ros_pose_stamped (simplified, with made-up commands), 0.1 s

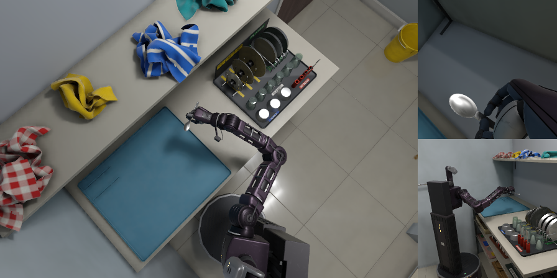R 367 -546 218, 67 2 -74, 72 -24 65, 1, tips 15 27 90, 16 47 92, 6 36 55, -8 33 50, -17 32 45. Base. Camera 229 -239 1290, 3 -21 -98, -99 -16 0
pose: {position: {x: 0.3670, y: -0.5460, z: 0.2183}, orientation: {x: 0.731, y: 0.579, z: 0.290, w: 0.217}}
gripper: {position: 0.0015}
thumb: {thumb_x: 0.0147, thumb_y: 0.0273, thumb_z: 0.0905}
index: {index_x: 0.0157, index_y: 0.0466, index_z: 0.0918}
middle: {middle_x: 0.0056, middle_y: 0.0361, middle_z: 0.0549}
ring: {ring_x: -0.0083, ring_y: 0.0329, ring_z: 0.0502}
little: {little_x: -0.0172, little_y: 0.0323, little_z: 0.0451}
base: {forward: 0.0000, left: 0.0000, turn_left: 0.000}

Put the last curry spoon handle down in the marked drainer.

pose: {position: {x: 0.3654, y: -0.5462, z: 0.2188}, orientation: {x: 0.731, y: 0.579, z: 0.289, w: 0.217}}
gripper: {position: 0.0003}
thumb: {thumb_x: 0.0153, thumb_y: 0.0317, thumb_z: 0.0887}
index: {index_x: 0.0164, index_y: 0.0425, index_z: 0.0896}
middle: {middle_x: 0.0056, middle_y: 0.0362, middle_z: 0.0549}
ring: {ring_x: -0.0085, ring_y: 0.0332, ring_z: 0.0498}
little: {little_x: -0.0166, little_y: 0.0322, little_z: 0.0452}
base: {forward: -0.0322, left: -0.0304, turn_left: -0.096}
